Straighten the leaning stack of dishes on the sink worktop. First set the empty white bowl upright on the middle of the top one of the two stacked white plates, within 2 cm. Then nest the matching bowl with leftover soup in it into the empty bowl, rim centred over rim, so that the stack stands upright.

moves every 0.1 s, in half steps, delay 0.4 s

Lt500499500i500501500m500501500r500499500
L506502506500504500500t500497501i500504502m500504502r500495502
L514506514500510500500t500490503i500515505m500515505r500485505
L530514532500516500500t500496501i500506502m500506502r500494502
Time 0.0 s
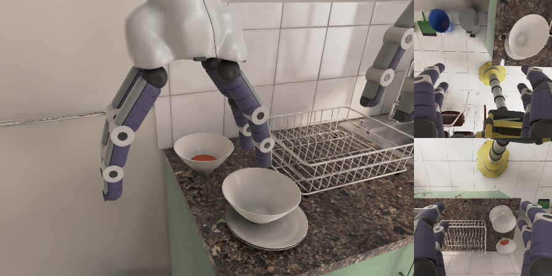C527 R593536354500600500406500465202t529383735i529616735m471616735r471384735e708477345 L495562344500600500594500535202t529617735i529383735m471383735r471617735e407500269

L544522550500520500500t500491503i500514504m500514504r500486504
L558528564500522500500t500504498i500493497m500493497r500507497e546496570
L568532574500522500500t500497500i500503500m500503500r500497500e556496576
L572534578502524500500t500506497i500490496m500490496r500510496e560502582
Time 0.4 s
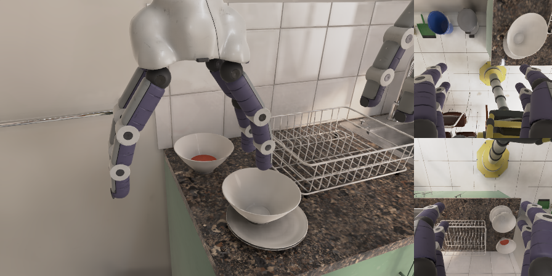C527 R593536353500600500406500465202t529383735i529616735m471616735r471384735e708477345 L498563347500600500596500529190t529609737i529393738m471393738r471607738e409500273

L574538580504526500500e560512582
L572542582504528498500e560516578
L570550578504526498500
L568556576506524498500
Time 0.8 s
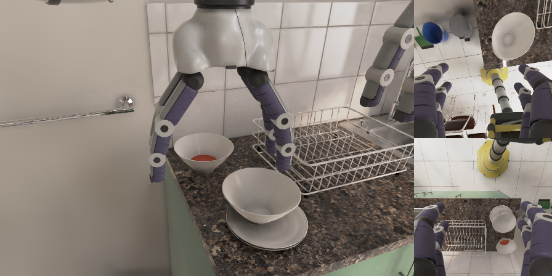C527 R593536354500600500406500465202t529383735i529616735m471616735r471384735e708477345 L511569361500600498599501512190t529609736i529393737m471393737r471607737e420500290

L566564570506524498500
L556568562506522498500
L546570552504518498500e536530544
L532560536504512498500e524524530
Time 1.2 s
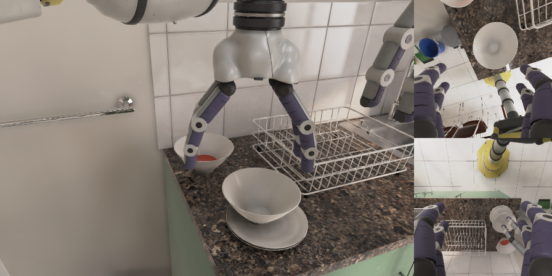C527 R593536354500600500406500465202t529383735i529616735m471616735r471384735e708477345 L526579378500600498600500492201t529614734i529387735m471387735r471613735e434505307

L520542522506506500500
L508522512
L502506504504500498500
hold
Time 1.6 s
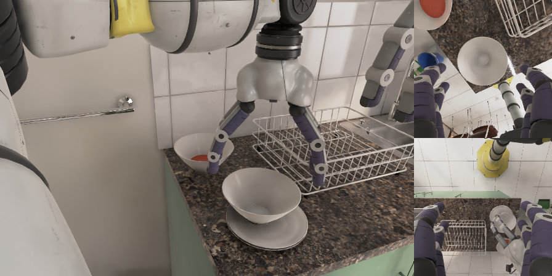C527 R593536354500600500406500465202t529383735i529616735m471616735r471384735e708477345 L536593388499600497598500479201t529614734i529386735m471386735r471613735e444512318

hold
L496510500
L492524502
L488544504
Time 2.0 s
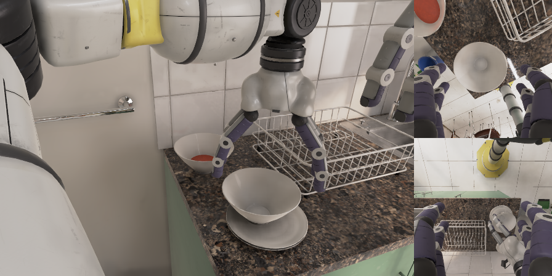C527 R593536354500600500406500465202t529383735i529616735m471616735r471384735e708477345 L537596390500600499598500478201t529614734i529386735m471386735r471613735e444513319

L488556504
L490558502
L496548502
L498534500
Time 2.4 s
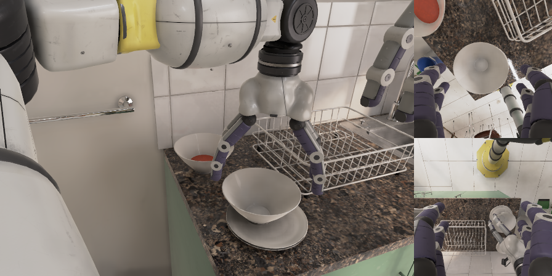C527 R593536354500600500406500465202t529383735i529616735m471616735r471384735e708477345 L536600390500600500598500478201t529614734i529386735m471386735r471613735e443515319

L500520500e498502500
hold
hold
hold
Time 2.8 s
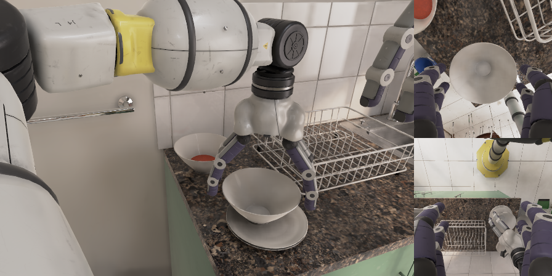C527 R593536354500600500406500465202t529383735i529616735m471616735r471384735e708477345 L535611391500600499598500478201t529614734i529386735m471386735r471613735e441521321

hold
Lt500492500i500505500m500505500r500495500
Lt500486500i500511500m500511500r500489500
Li500511500m500511500r500489500
Lt500493500i500510499m500510499r500489499
Lt500505500i500510499m500510499r500490499
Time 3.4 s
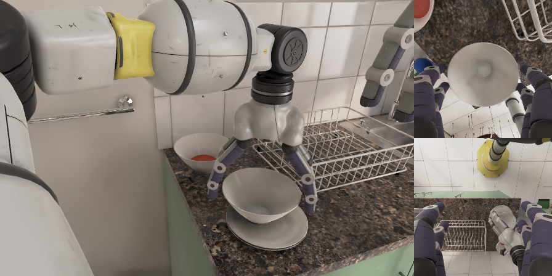C527 R593536354500600500406500465202t529383735i529616735m471616735r471384735e708477345 L535612391500600500598500478201t529613734i529387735m471387735r471613735e441520320

Lt500504501i500503501m500502501r500497501
L500500500t500497502i500510503m500509503r500489503
Lt500488503i500519504m500518504r500479505
Lt500488503i500521504m500520504r500477505
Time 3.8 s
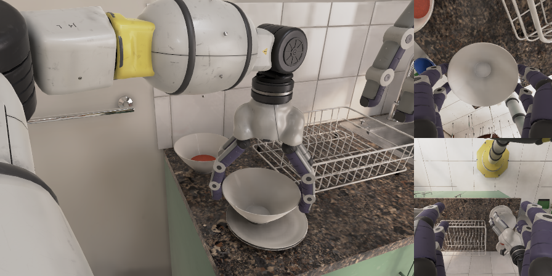C527 R593536354500600500406500465202t529383735i529616735m471616735r471384735e708477345 L535612391500600500598500478176t529601734i529399734m471399734r471601734e441520320

Lm500520503r500477504
L500500500
L500496500m500519503
L500492500
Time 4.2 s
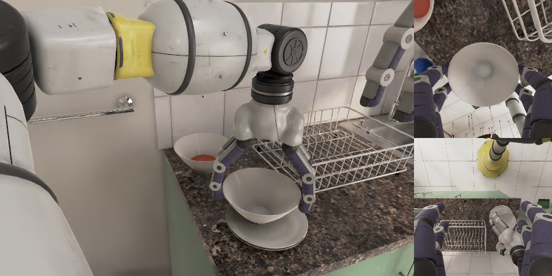C527 R593536354500600500406500465202t529383735i529616735m471616735r471384735e708477345 L535612391500600500598500478174t530601736i529401735m471402736r471601735e441520320

L504484498
L508476494
L514478488
L516486484
L518494484
L516500486
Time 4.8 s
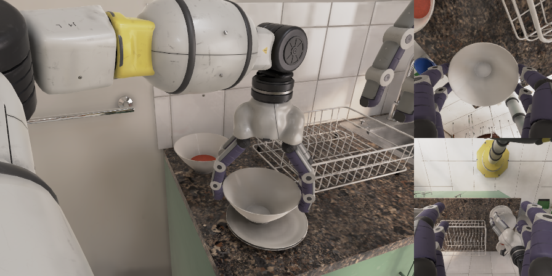C527 R593536354500600500406500465202t529383735i529616735m471616735r471384735e708477345 L535610390500600500598500478174t530601736i529401736m471402736r471601735e441519320

L512506490
L506510494
L504510496
L502510498
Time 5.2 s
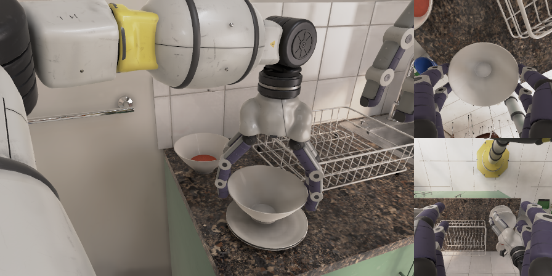C527 R593536354500600500406500465202t529383735i529616735m471616735r471384735e708477345 L538608387500600500598500478174t530601736i529401736m471402736r471601735e442518320

L500506500
L498504500
L500502500
hold
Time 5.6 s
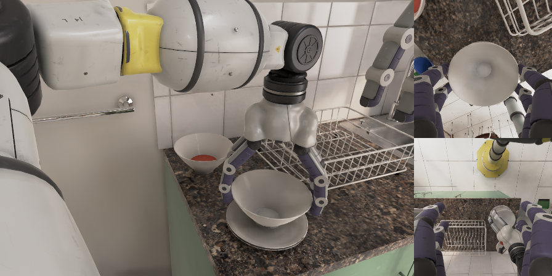C527 R593536354500600500406500465202t529383735i529616735m471616735r471384735e708477345 L540611386500600500598500478174t530601736i529401736m471402736r471601735e442519321

L500502500
hold
hold
L500504500t500495501i500510502m500509502r500489502
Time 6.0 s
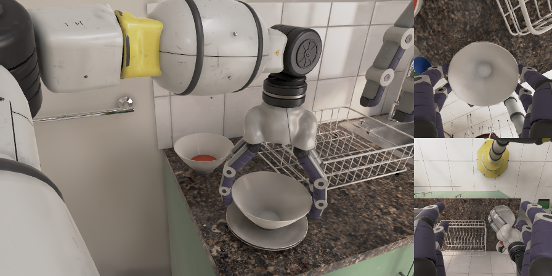C527 R593536354500600500406500465202t529383735i529616735m471616735r471384735e708477345 L540612386500600500598500478174t530601736i529401736m471402736r471601735e442519321

L500502500t499500500i500500501m500500501r500500501
L500500500t500502500i500498500m500498500r500502500
Lt500504500i500496500m500496500r500504500
L500498500t500511500i500489500m500489500r500510500
L500496500t500510499i500487499m500487499r500512500
L500486500i500492499m500491499r500507500
L500474500
L498452502t500500499e504474490
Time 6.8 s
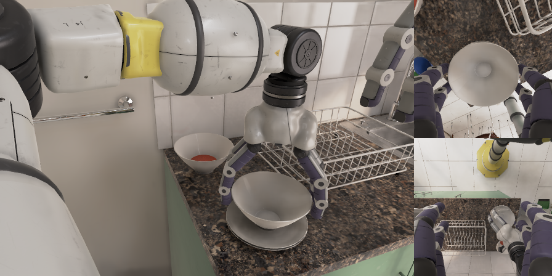C527 R593536354500600500406500465202t529383735i529616735m471616735r471384735e708477345 L540612386500600500598500478187t529607736i529395736m471396736r471607735e442520321

L494436510e508468488
L480434534i500499500
L462450560
L448474582
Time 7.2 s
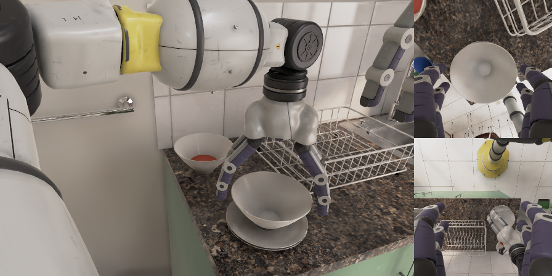C527 R593536354500600500406500465202t529383735i529616735m471616735r471384735e708477345 L540606386500600500598500478201t529614735i529387735m471387735r471614735e443517320

L446494586
L444502590e516516518
L446502590e520514518
L442502592e524514520
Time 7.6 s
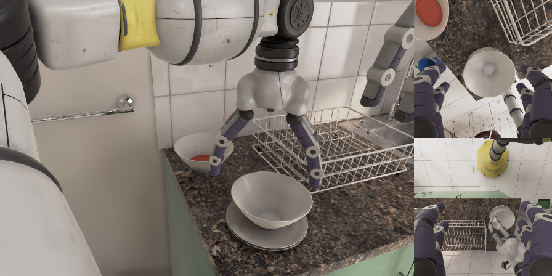C527 R593536354500600500406500465202t529383735i529616735m471616735r471384735e708477345 L533595397501600499598499478202t529614735i529386735m471387735r471614735e444515320

L442504592
L442504594
L444506592
L444510590
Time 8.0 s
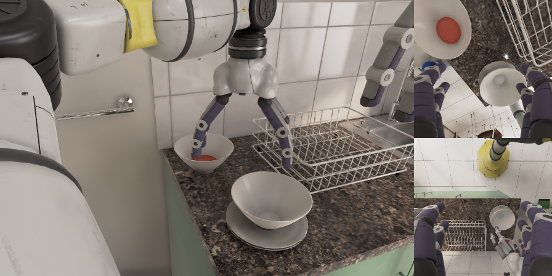C527 R593536354500600500406500465202t529383735i529616735m471616735r471384735e708477345 L522595415501600498597498478202t529613735i529386735m471387735r471614735e448520324

L444516590
L450520582
L458520570
L470514550
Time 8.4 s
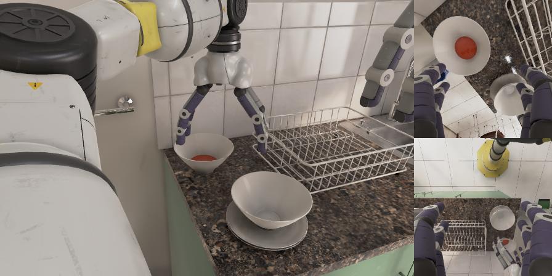C527 R593536354500600500406500465202t529383735i529616735m471616735r471384735e708477345 L510595434502600497597497478202t529613735i529386735m471387735r471614735e457526331

L482510534
L492504518
L498502508
hold
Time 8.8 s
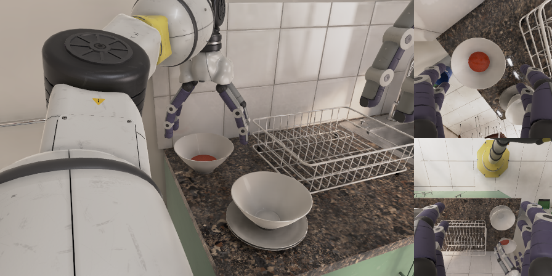C527 R593536354500600500406500465202t529383735i529616735m471616735r471384735e708477345 L501599448503600497597497478202t529613735i529386735m471387735r471614735e470532338

hold
L498510498
L498522496
L498538496
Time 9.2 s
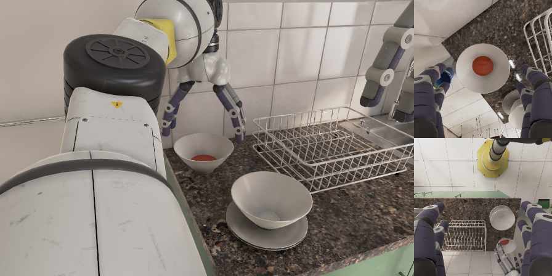C527 R593536354500600500406500465202t529383735i529616735m471616735r471384735e708477345 L500600451500600499598499478202t529613735i529386735m471387735r471614735e471533338

L500550498
L500550498
L500542500
L498528500
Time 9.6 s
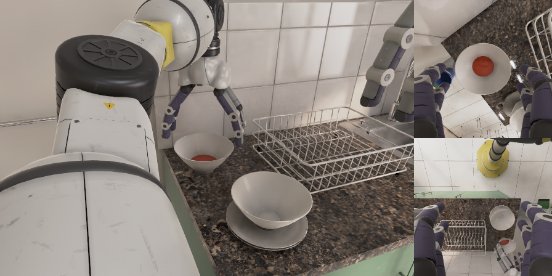C527 R593536354500600500406500465202t529383735i529616735m471616735r471384735e708477345 L500604450500600500598500478202t529613735i529386735m471387735r471614735e468534338

L500518500
L500508500
hold
hold
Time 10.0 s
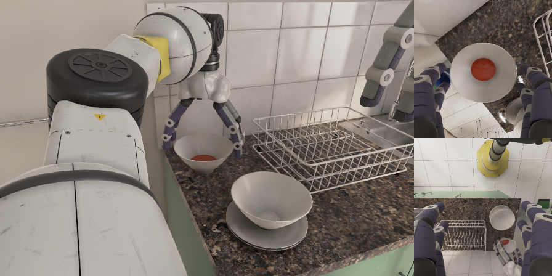C527 R593536354500600500406500465202t529383735i529616735m471616735r471384735e708477345 L500613450500600500598500478202t529613735i529386735m471387735r471614735e465538338

Lt500494500i500505500m500505500r500495500
Lt500488500i500511500m500511500r500489500
Lt500489500i500511500
Lt500492500i500510499m500510499r500490499
Lt500495500i500510499m500510499r500490499
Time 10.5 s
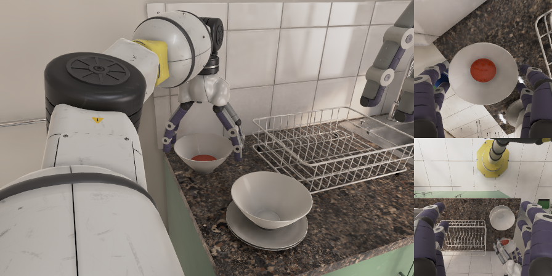C527 R593536354500600500406500465202t529383735i529616735m471616735r471384735e708477345 L500614450500600500598500478199t529612735i529387735m471388735r471613735e465538338

Lt500504500i500499500m500499500r500501500
Lt500501501i500506502m500506502r500495502
Lt500494503i500515504m500515504r500485504
Lt500488503i500522504m500522504r500478504
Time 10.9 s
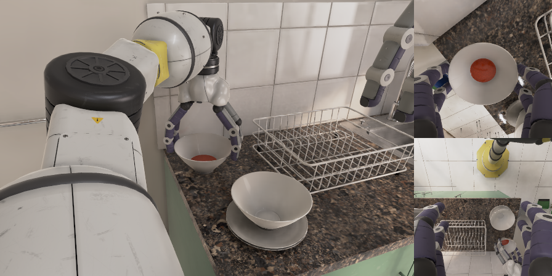C527 R593536354500600500406500465202t529383735i529616735m471616735r471384735e708477345 L500614450500600500598500478175t529601735i529400734m471400734r471600734e465538338

Li500521503
Lr500479503
Lr500478503
hold
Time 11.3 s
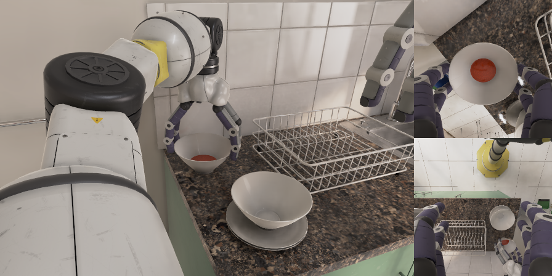C527 R593536354500600500406500465202t529383735i529616735m471616735r471384735e708477345 L499613450500600500598500478173t529601736i529402736m471402736r471600735e465538338

L500500500
L500494500
L502482498e504484496
L506462492
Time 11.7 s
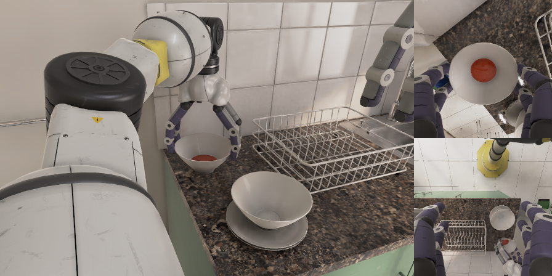C527 R593536354500600500406500465202t529383735i529616735m471616735r471384735e708477345 L500613450500600500598500478173t529601736i529403736m471403736r471600735e465538338

L510440484
L518422472
L524416460
L532412450
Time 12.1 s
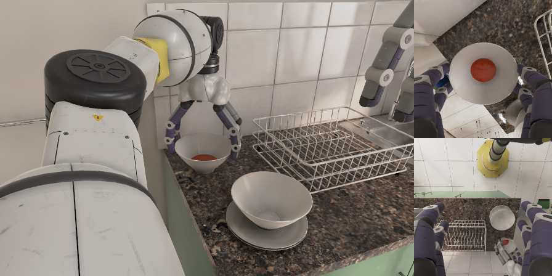C527 R593536354500600500406500465202t529383735i529616735m471616735r471384735e708477345 L500611449500600500598500478173t529601736i529403736m471403736r471600735e465536337

L538416438
L546430428
L550448422e470456468
L554468414e466466468
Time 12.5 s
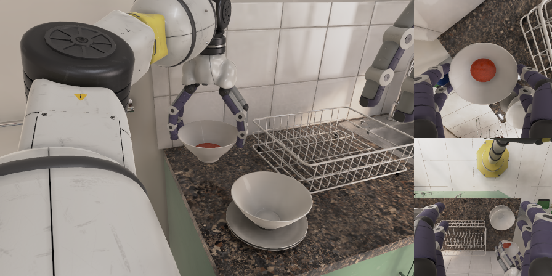C527 R593536354500600500406500465202t529383735i529616735m471616735r471384735e708477345 L505595442500600501598501478173t529601736i529403736m471403736r471600735e461526333

L556484410e466474470
L560494408e470480474
L558496408e474482476
L560496408e478484478
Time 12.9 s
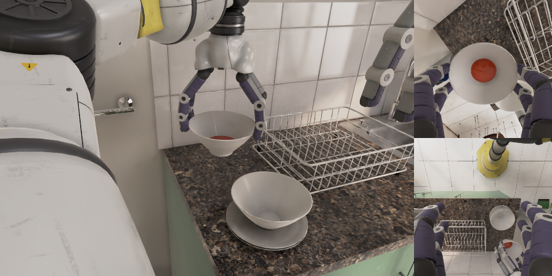C527 R593536354500600500406500465202t529383735i529616735m471616735r471384735e708477345 L515584426499600502598502479173t529601736i529403736m471403736r471600735e454516325

L558498410e484486482
L554504416e488490486
L548512426e490494490
L538516442e492500496
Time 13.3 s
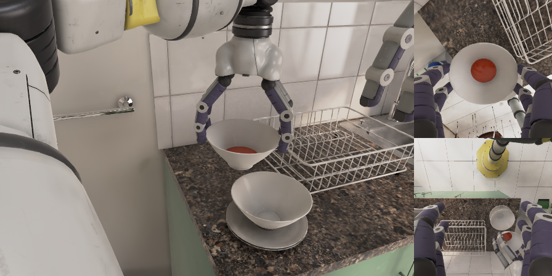C527 R593536354500600500406500465202t529383735i529616735m471616735r471384735e708477345 L527584407499600502598502479172t529601736i529403736m471403736r471600735e448511319

L530516454e496502500
L520514470e496506500
L512510482e498506502
L506504492e498504502
